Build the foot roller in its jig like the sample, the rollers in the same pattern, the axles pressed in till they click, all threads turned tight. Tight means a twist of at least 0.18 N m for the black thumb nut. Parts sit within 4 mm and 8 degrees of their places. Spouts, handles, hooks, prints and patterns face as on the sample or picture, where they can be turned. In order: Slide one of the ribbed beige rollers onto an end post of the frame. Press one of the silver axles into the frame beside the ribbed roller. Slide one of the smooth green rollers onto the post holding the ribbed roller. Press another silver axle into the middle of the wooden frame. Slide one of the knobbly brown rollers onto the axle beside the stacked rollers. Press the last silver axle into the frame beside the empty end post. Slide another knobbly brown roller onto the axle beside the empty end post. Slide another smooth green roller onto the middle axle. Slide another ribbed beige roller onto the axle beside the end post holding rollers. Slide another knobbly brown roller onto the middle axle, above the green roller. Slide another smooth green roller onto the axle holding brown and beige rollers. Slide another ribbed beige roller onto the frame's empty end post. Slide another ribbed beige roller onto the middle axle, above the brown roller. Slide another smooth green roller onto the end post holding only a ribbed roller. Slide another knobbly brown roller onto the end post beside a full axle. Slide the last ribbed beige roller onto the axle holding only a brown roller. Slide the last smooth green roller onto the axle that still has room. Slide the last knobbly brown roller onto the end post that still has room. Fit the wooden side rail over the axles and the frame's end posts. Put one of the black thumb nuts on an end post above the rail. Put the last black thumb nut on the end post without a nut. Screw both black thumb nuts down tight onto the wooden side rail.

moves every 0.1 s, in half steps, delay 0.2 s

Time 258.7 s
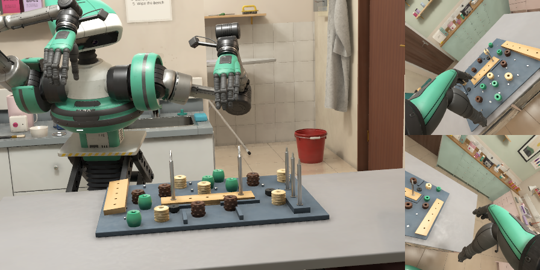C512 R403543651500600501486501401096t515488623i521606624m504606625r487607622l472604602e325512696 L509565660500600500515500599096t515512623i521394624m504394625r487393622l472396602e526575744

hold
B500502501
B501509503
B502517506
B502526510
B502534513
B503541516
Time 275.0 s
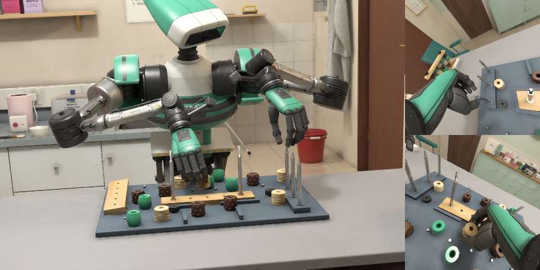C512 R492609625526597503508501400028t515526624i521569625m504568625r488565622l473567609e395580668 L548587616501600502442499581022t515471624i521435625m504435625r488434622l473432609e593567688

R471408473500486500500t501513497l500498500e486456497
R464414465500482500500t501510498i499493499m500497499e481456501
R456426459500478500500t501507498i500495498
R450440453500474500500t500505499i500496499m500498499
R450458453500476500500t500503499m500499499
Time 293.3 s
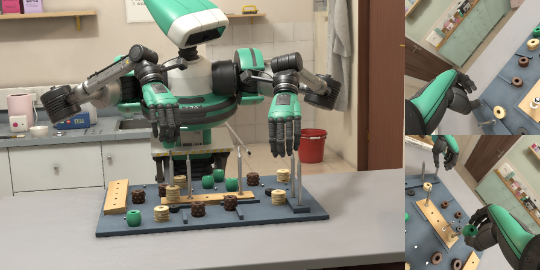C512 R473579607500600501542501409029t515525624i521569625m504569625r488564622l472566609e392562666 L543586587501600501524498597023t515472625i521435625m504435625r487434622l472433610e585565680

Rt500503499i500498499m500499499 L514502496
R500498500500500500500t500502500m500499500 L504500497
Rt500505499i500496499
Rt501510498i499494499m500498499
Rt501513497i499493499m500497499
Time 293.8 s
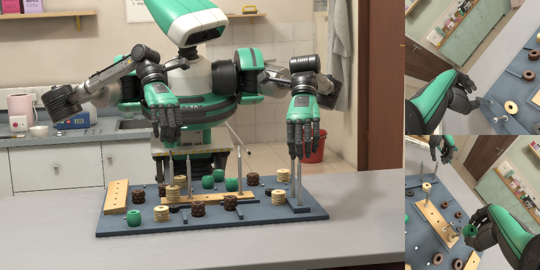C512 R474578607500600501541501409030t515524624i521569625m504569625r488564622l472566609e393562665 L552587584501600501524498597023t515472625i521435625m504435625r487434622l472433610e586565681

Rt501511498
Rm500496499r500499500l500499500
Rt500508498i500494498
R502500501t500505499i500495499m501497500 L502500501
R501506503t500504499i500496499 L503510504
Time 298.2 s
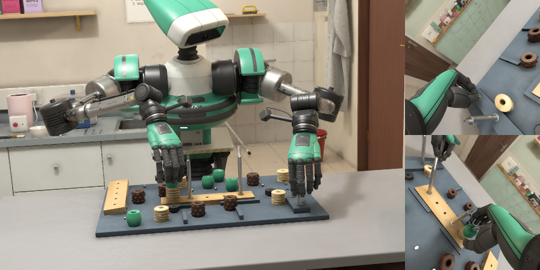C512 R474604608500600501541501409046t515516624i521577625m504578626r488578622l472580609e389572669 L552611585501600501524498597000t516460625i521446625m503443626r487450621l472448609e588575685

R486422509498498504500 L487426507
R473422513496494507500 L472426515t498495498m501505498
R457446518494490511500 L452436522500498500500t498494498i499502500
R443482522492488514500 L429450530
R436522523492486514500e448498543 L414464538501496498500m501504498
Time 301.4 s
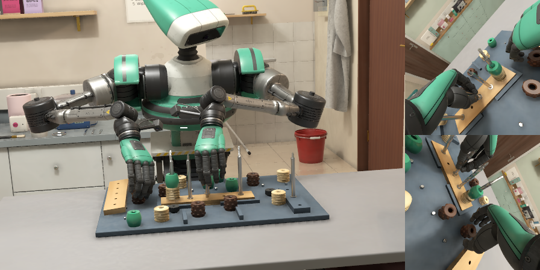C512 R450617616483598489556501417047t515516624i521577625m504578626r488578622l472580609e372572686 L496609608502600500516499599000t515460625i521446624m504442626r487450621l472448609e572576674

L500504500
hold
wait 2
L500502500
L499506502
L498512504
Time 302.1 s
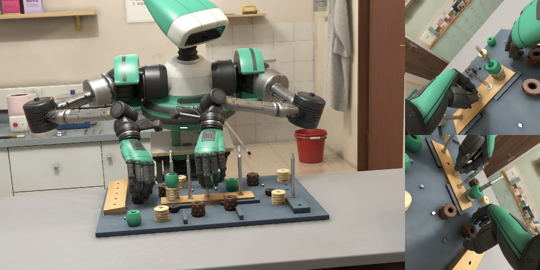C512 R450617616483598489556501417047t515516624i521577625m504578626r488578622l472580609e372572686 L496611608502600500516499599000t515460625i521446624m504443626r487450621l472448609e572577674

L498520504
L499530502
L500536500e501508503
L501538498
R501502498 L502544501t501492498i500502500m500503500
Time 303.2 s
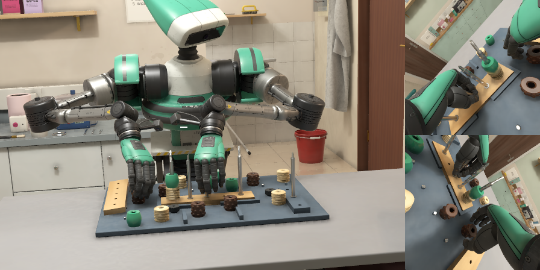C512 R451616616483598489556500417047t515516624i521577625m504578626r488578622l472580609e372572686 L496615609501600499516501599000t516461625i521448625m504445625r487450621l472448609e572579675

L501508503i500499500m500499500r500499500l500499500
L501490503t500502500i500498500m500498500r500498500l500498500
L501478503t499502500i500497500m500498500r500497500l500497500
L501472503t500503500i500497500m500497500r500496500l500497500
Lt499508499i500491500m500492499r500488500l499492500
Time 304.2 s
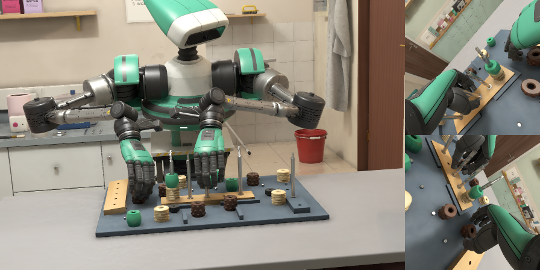C512 R451617615483598489556501417047t515516624i521577625m504578626r488578622l472580609e372572686 L496610609503600501516499599023t515472624i521435625m503434625r487435621l472435609e571577674

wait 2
Rt500505500i500495500m500494500r500495500l500495500
L499502502
R500502500t500505500i500495500m500494500r500495500l500495500
Rt500504500i500495500m500495500r500495500l500495500
Rt499504500
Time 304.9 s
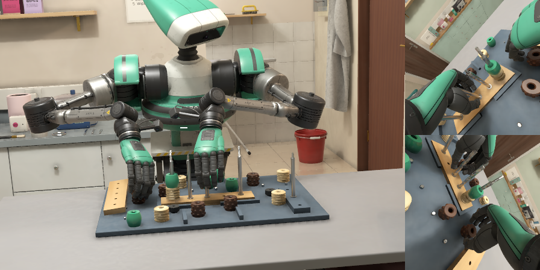C512 R451617615483598489556501417039t515519624i521574625m504573626r488574622l472576609e372572686 L496610609503600500516499599022t516472625i521434625m504435625r487434621l473433609e571577674

Rt500501500i500499500m500499500 L500498500
R499498502t500506499i500497499m500498499r500494500l501494500 L500486500
R499496502t501511498i500494499m500496499 L500470500
R500488500t500507498i500496499m500497499 L502448501e498472492
R502478501t500507498 L502428501e497462489
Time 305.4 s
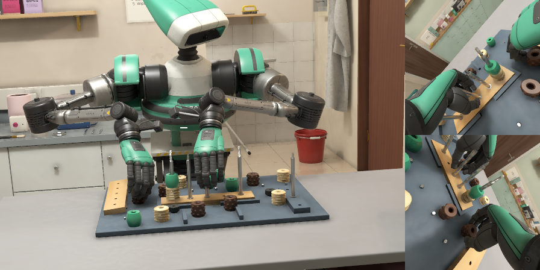C512 R450617616483598489556501417031t515523624i521569625m504568626r488568622l472570609e372573686 L496609609503600501516499599022t516472625i521434625m504435625r487434621l473433609e571577674

R502460501i500496499 L504412500e495456488
R504442502t500509498i500495499m500495498r500499500l500498500 L512408499499500497500
R510422498500502500500t500510498i500494499 L530420495500498496500
R520412497r500499500e519472469 L549440492501498494500
R533408493502504501500t501511498m501495499e532470456 L575466488499496493500
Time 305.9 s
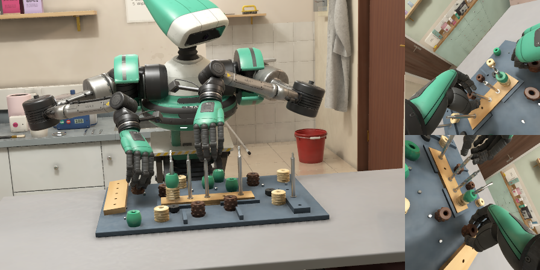C512 R451608616483598489556501417028t515525624i521568625m504568625r488564622l473566609e372570685 L497589609503600500516499599022t516472625i521434625m504435625r487434621l473433609e571567671

R546412490499506502500t501510498e546472447 L593486484498496490500
R557422487499508502500t500509498i500496499 L602494479498496490500
R567434486500510500500t500506499m500496499 L603498480499496488500
R576450484500512500500t500505499i499497499m500497499 L605500481499494488500
R582468482500512500500t500503500i499498500 L603500480499494488500
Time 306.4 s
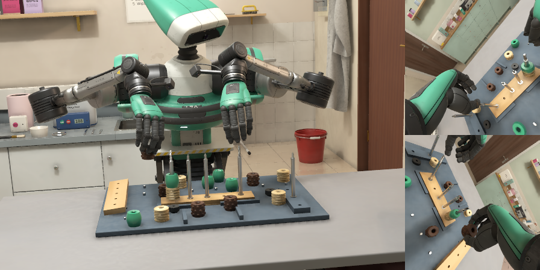C512 R461585613482598490552501415027t516525624i521568625m504568626r488563622l473564609e382563673 L518580605511599500513499599022t516472625i521434625m504435625r487434621l473433609e580562676

R577486482500512500500i500499500 L594504482498496490500
R567498486498510499500 L580512486498496492500e532498529
R546504490498506499500t500503500i500499500 L558522490499496493500
R526506493498504499500m500498500 L535524494
R511504497t500502500 L515522497
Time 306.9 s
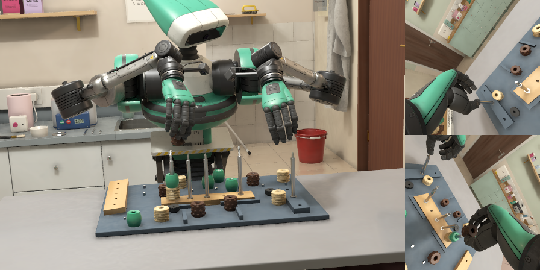C512 R481578609481598493543502410029t516524625i521568625m504568625r488563622l473564609e403558660 L545582601520598500508499600022t516472625i521434625m504435625r487434621l473433609e590562684

Rt500502499i500500499 L504516500
R500500500 L499510502
Rt500501499 L499504502
Ri500500501
Rt500506499i500498500m501498499
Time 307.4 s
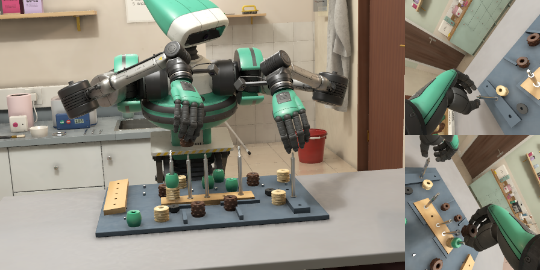C512 R485579608481598492541501409029t516523624i521568625m504568626r488563622l473564609e407558659 L550587600522598500507498600022t516472625i521434625m504435625r487434621l473433609e593564687

Rt500507499i500497500
Rt500505500r500499500
Rm500497499
hold
Ri500499500 L500502500
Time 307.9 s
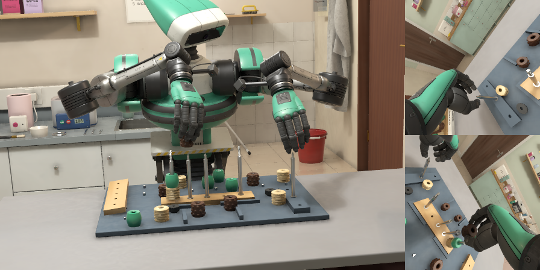C512 R485579608481598492541501409029t516524624i521568625m504568626r488562622l473564609e407558659 L550587600522598500507498600022t516472625i521434625m504435625r487434621l473433609e593564687

R502504501 L501510503
R502510501t499503499e495498502 L501526503
R502520501501500498500t499502499m500498499 L501552503
R502530501 L501576503
R502538501 L500584500
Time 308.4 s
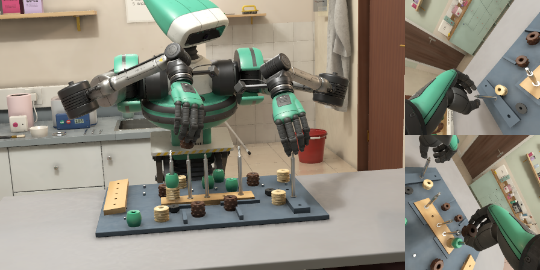C512 R485580608481598492541501409029t516524625i521568625m504568626r488562622l473564609e406558659 L550590601522598500507498600022t516472625i521434625m504435625r487434621l473433609e593565687

R500536500t500502500i499500500 L500580500
R499540502 L500556500
R497546501498500499500 L500530500e504504505
R497562501
R497574501 L499502502
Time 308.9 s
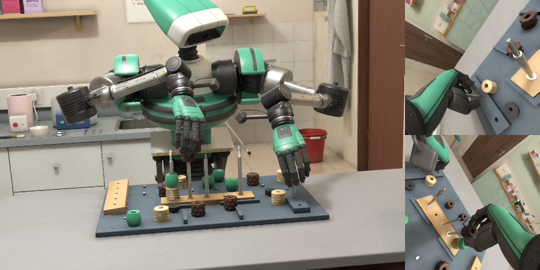C512 R485590608482598493541501409030t515523625i521568625m504567625r488562622l473564609e405563660 L550610601522598500507498600022t516472625i521434625m504435625r487434621l473433609e594573690

R500578500e491528509
R500572500
R500550500m500499500
R499528502i501500500
R499512502
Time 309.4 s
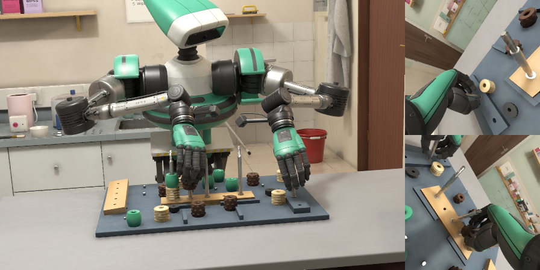C512 R485609608482598492541500409030t515523625i520568626m504567625r488562622l473564609e402571662 L550611601522598500507498600022t516472625i521434625m504435625r487434621l473433609e594572690

hold
R500500500
hold
Rt500501500 Lt499496500i500501501m500503500r500502500l500502500
Rm500499500 L500500500t499494500i500503501m500505500r500504500l500504500
R500500500t500499500i500501500m500501500r500501500l500501500 Lt500494500i500504500m500505500
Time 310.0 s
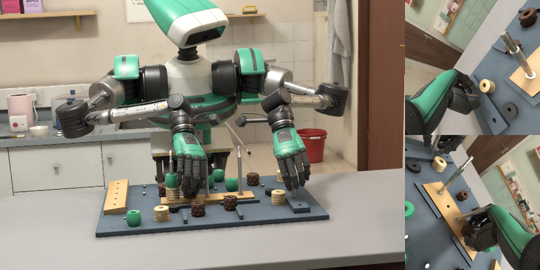C512 R485613608482598492541500409030t515523625i521569626m504568626r488562622l473564609e402573662 L550611601522598500507498600022t515472625i521434625m504435625r487434621l473433609e594572690

Rt500499500i500502500m500502500r500502500l500502500 Lt500494500i500507500m500505500r500504500l500504500
Rt500498500i500503500m500502500r500503500l500503500 L500500500t500494500i500506500m500505500r500504500l500504500
Rt500497500i500503500m500503500r500503500l500503500 Lt500494500i500506500m500505500r500504500l500504500
Rt500494500i500506500m500507500r500510500l500510500 Lt500494500i500507500m500505500r500504500l500504500
Ri500506500m500507500r500513500l500513500 Lt500500499i500507499m500500499r500504500l500504500
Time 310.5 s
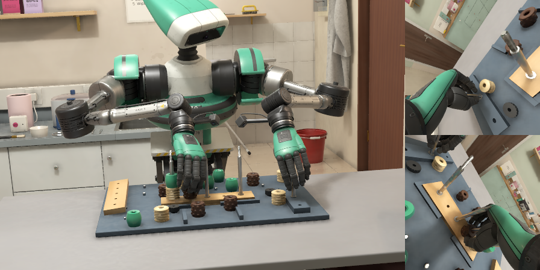C512 R485613608482598492541500409034t515521625i521571626m504570626r488564622l473567609e402573662 L550611601522598500507498600006t515463625i521442626m504443626r487441621l473439609e594572690

Lt500494498i500502499m501502499r500508500l500507500
Lt500491497i500501498m501503498
hold
Lt500495499
Li500500501
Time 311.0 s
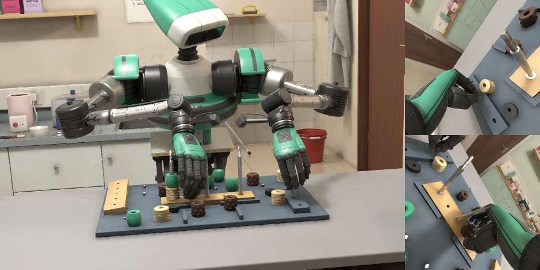C512 R485613608482598492541500409046t515516625i522577626m504577626r488577622l473580609e402573662 L550611601522598500507498600000t516460625i521447625m504443626r487450621l473447609e594572690

R500488500
R502470501 L500498500
R502446501
R499428497500498500500 L500496500
R500414491503494499500e505460491 L500486500
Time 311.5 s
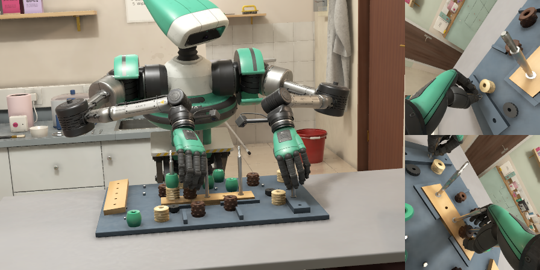C512 R485608608482598492541500409046t515516625i522577626m504577626r488578622l473580609e402572662 L550611601522598500507498600001t516460625i521447626m504442626r487450621l473448609e594572690

R501410485504490497500e506456492 L499472502
R503424472506482494500 L496450503
R506450463506476492500 L492430502
R507486454507472490500 L474420507500502500500
R506516446507468490500 L457416509
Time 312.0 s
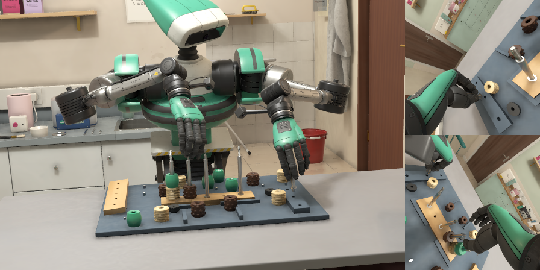C512 R486587603486599494551502414046t515516625i522577626m504577626r488578622l473580609e404563660 L550603601522598500507498600001t516460625i521447626m504442626r487450621l473448609e594570690

R508542443508466489500 L441420514501504498500t498495498i500501499m500505498
R508558443508466489500 L425426517501506498500t498494498i500502499
R506570451506470489500 L417432519
R505574462504476493500 L414440520500504500500i500501499e453468461
R504568475503484495500 L412456521500506500500e451472465
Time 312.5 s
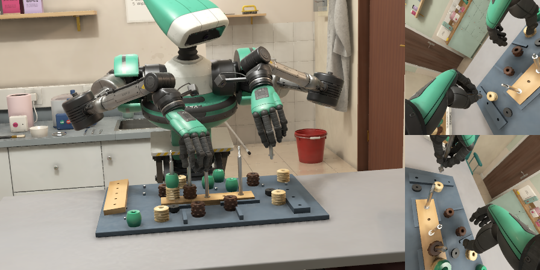C512 R489596589496600499574502433046t515516625i522577626m504577626r488578622l473580609e409566659 L534582604522598499511498599000t516460625i521447625m504443626r487450621l473448609e588563682

R503554486502492496500 L412474521500506500500e450482467
R501538494 L420502519500504500500e455496474
R498522499 L433526514500504500500
R500508500 L456546511
L477562508
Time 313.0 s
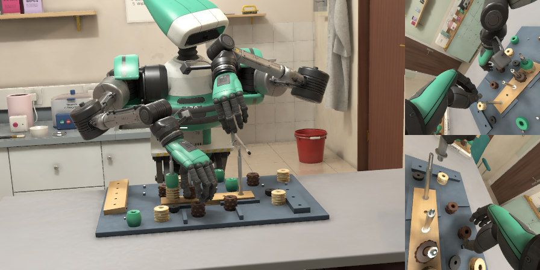C512 R490611584500600502581501441046t515516625i522577626m504577626r488578622l473580609e414573659 L511576608522597498515498599000t516460625i521448624m504443626r487450621l473448609e574558672

L492566502
L498566499501502503500
L500568500
L499566502e510526507
L499558502i500499500e508520506
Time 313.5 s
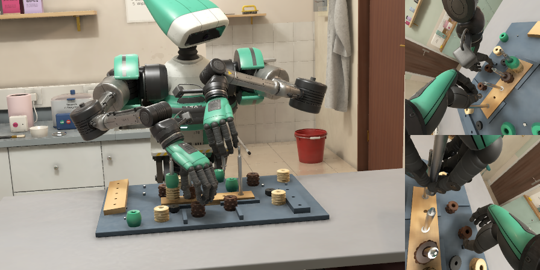C512 R490612584500600501581501441046t515516625i522577626m504577626r488578622l473580609e414574659 L507593609522598499516498599000t516460625i521448624m504443626r487450621l473448609e572566672

L500548500
L500534500
L502520501
L502510501i500502500
hold
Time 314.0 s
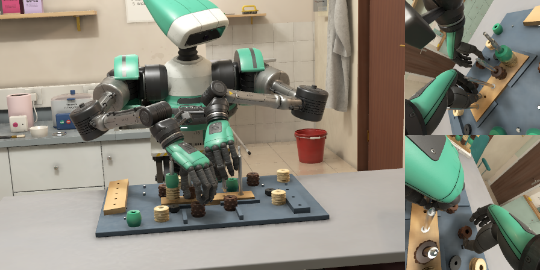C512 R490612584500600501581501441046t515516625i522577626m504577626r488578622l473580609e414574659 L507606609522598498517498599000t516460625i521446624m504443626r487450621l473448609e574572674

hold
hold
hold
R501504503 L499500502
R501510503 L496500503
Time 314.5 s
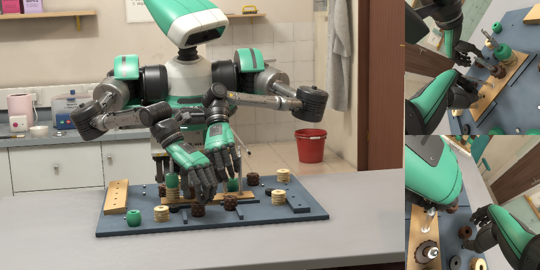C512 R490612584500600501581501441046t515516625i522577626m504577626r488578622l473580609e414574659 L507607609522598498517498599000t516460625i521448625m504443626r487450621l473448609e574572674

R499518502 L496502503
R499520502 L496504503
R499518502 L496506503
R501512503 L497506501
L499508502
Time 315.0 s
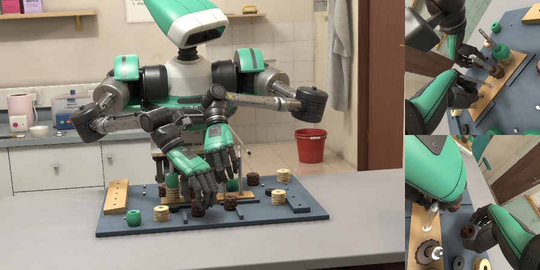C512 R490616585500600501581501441046t515516625i522577626m504577626r488578622l473580609e414576659 L506608610522598498517498599000t516460625i521448625m504443626r487450621l473448609e574573674

R500500500 L500510500
L500508500
L499506502
L499504502
hold
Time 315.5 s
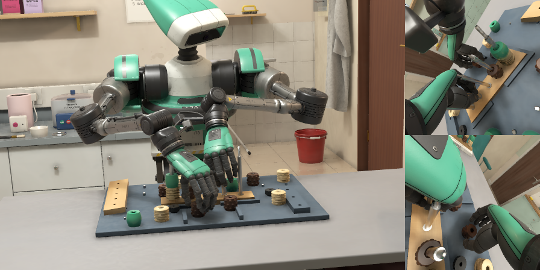C512 R490617585500600501581501441046t515516625i522577626m504577626r488578622l473580609e414576660 L506611610521598498516498599000t516460625i521448625m504443626r487450621l473448609e574574674

hold
hold
L500502500
L502506501
L502514501
L500522500
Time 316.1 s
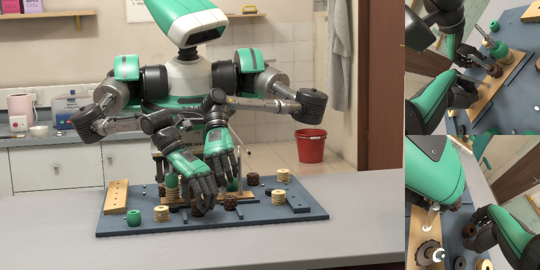C512 R490617585500600501581501441046t515516625i522577626m504577626r488578622l473580609e414576660 L506611610521598498516498599000t516460625i521448625m504443626r487450621l473448609e574574674

L500530500
L499536502
L500540500
L499544502t500492498m500502500
L499548502
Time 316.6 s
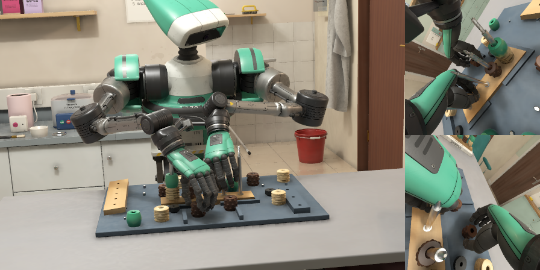C512 R490616585500600501581501441046t515516625i522577626m504577626r488578622l473580609e414576660 L506614610520598498516499599000t516461625i521448625m504444625r487450621l473448609e575576675

R498502495500498500500 L499548502
L499548502502500492500
hold
hold
L499538502t499494498
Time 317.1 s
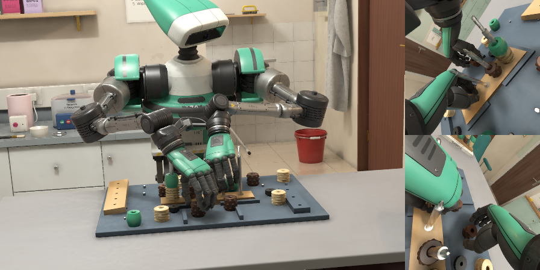C512 R490616586500600501581501442046t515516625i522577626m504577626r488578622l473580609e414576660 L506615609518598497516500599000t517462625i521448625m504445625r487450621l473448609e575577676

L501526503t500498499m500501500e496496498
L499506502t500501500i500499500m500499500r500499500l500499500
L499488502t500502500i500498500m500499500r500498500l500498500
L498476504t499502500i500498500m500498499r500497500l500497500
L496472503t499503500i500498500m500497500r500497500l500497500
L497480501t499506500i500495500m500494500r500493500l499493500
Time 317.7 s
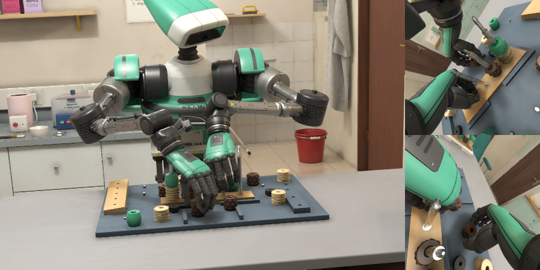C512 R490617585500600501581501442046t515516625i522577626m504577626r488578622l473580609e414576660 L507614610519598499516498599003t517463625i521446625m503444626r487450621l473447609e575575675

Lt499509500i500489501m500491500r500490500l498488500
Lt499506499i500491500m500494499r500489500l499491500
Li500495500l500493500
Lm501500500
Lr500498500
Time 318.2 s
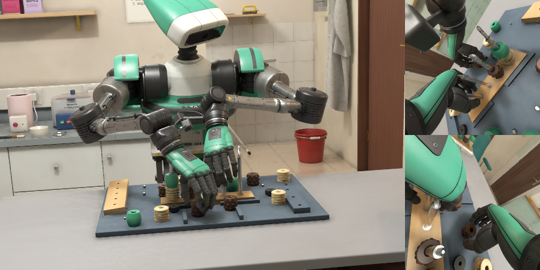C512 R489616585500600501581501442046t515516625i522577626m504577626r488578622l473580609e414576660 L506610610522598498516498599021t516471625i521436625m503435625r487438621l472435609e574574674

hold
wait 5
R502502501t500507500i499494500m500494500r500495500l500495500 L502502501t499506500i500494500m500494500r500494500l500494500
Rl500491500 Lt499511500i500488500m500489500r500489500l501489500
R500502500t500506500i500494500m500494500r500495500l500496500 L500502500t500510500i500489500m500490500r500490500
Rt500502499i500498499m500498499r500495500l500496500 Lm500494500l500494500
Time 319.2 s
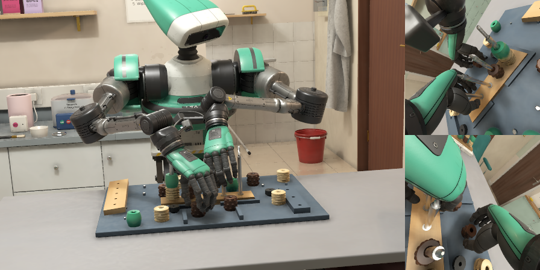C512 R490617585500600501581501442043t515517625i521576626m504576626r488576622l473579609e414576660 L506610610522598498516498599025t515473624i521434625m504433625r487432621l472430609e574574674

Rt500506499i500496499m500497499
Rt500502500i500498500l500499500 L499498502
Rt500503500i500499500m500499500r500496500l500496500 L499486502t500501500
R499498502t500509498i500496499m500498499 L500470500
Rt501516496i500493498m500496499 L500446500
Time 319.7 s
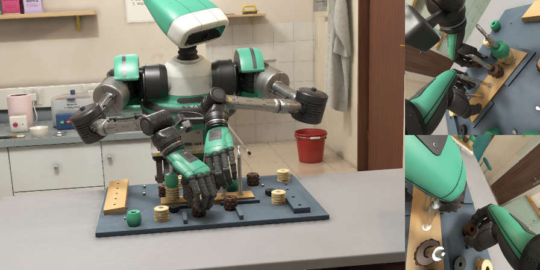C512 R490617585500600501581501442031t515524624i521570625m504570625r488569622l473572609e414576660 L506610610522598498516498599045t515483624i521423625m504423625r487423621l473420609e574574674

R500498500i500492498 L502424501
Rt501515496i500490498m500494499r500498500l500498500 L501404503e493454487
L501396503e490448485
Rl500498500 L501406512500498500500e490456490
Rt501512497i499491498 L500428525501494503500e494468494
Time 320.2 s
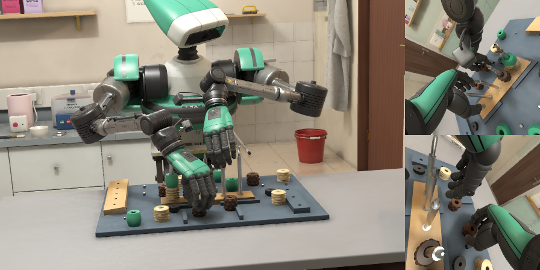C512 R490617585500600501581501442028t515527624i521570625m504569625r488565622l472567609e414576660 L506594610521598498516499599046t515484624i521423625m504423625r487422621l473420609e573567672

Rt501510498i499493499m501496499 L499462545500488504500
R501498503500502500500t501509498i499494499 L500498564501482507500
R503484506500504500500t501507499m501497499 L502526581499476511500e530496516
R506470510500506500500t500505499i499495499 L503546592500474513500e538478522
R516448522500512500500t500504499i500496499m500498499 L502554598500474513500e538470522
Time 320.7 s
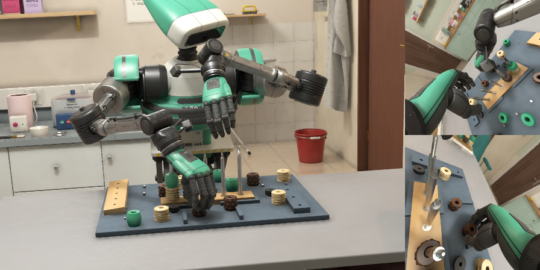C512 R490617585500600501581501441028t516526624i521570625m504569625r488564622l472566609e414576660 L506579619518598499507499600046t515484624i521423625m504423625r487422621l473420609e573561672

R522430535500520500500t500503499i500497499e487470495 L501556600501472512500e529468518
R530418545500526500500i500498500m500499500e489462494 L502556594501474512500e519466515
R535412553500532500500t500505499i500497500 L503558583502476510500e510466510
R539414559500534500500t500509498i499495499m500498499 L502562564502482508500e505494503
R541418560502536501500t501510498i499494498m500497499 L502562544503488506500e503518499
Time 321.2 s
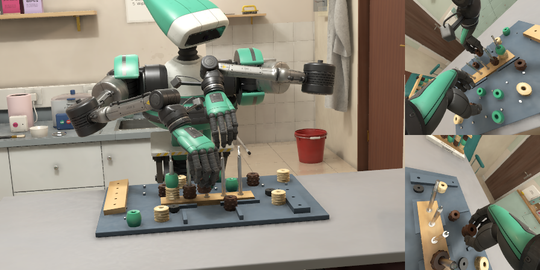C512 R495601592500600501571501430029t515524624i521569625m504568625r488564622l472566609e411570659 L505592644506600500483501599046t515484624i521423625m504423625r487422621l472420609e582553677

R539432555502534501500t501509498m500496499r500499500l500499500 L499558522503494504500
R535446548500528500500t501508499i500494499 L501550507
R524464536500520500500t501510498i500493499 L499536502
R514478521502514501500 L500522500500500500500
R508490511t500508498i500495499m501497499
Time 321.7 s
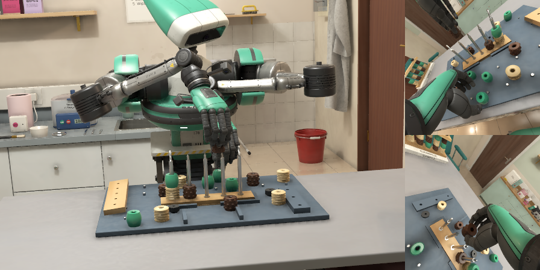C512 R505581607500600500547500412028t516525624i521569625m504568625r488563622l472565609e417560656 L505608655501600502473499596046t515484624i521423625m504423625r487422621l472420609e582556677

Rt500506499i500496499m501498499 L500502500
Rt500504499i500497499
R500498500t500504500m500499500
Rt500504500 L500500500
Rt500507499i499496500m500498500
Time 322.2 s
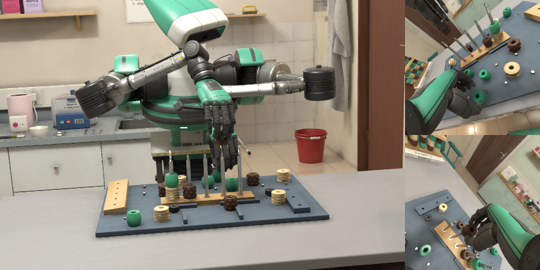C512 R507578610500600501541501409029t515525624i521569625m504568625r488563622l472565609e419558656 L505611655501600502473499596046t515484624i521423625m504423625r487422621l472420609e582558677

Rt500506499i499497500
Rt500504499
Rt500503499i500498499m500499499
R499504502t500502499 L497504501
R497512501 L496510500
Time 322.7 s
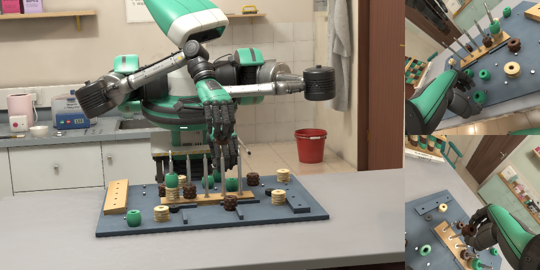C512 R507578610500600501541501409029t515525625i521569626m504568626r488563622l472565609e419558656 L505611655501600502473499596046t515484624i521423625m504423625r487422621l472420609e582558677

R496522503t501504500 L496516500
R496530503t501508499i500496500m500498500 L498520499
R497534501t501513498i500493499m500497500 L498518499
R500538500t501511497m500497499 L500512500
R500542500t500507498i499495499
